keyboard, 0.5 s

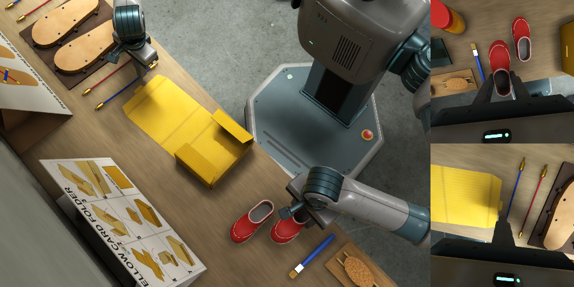R -211 1363 762, 0 100 -1, -74 0 67, 0. L 229 1303 315, 0 100 0, -63 0 78, 45. Base. Camera 1414, 0 93 37, 100 -1 0

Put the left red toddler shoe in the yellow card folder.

L> a15 r1 w17 q2 x6
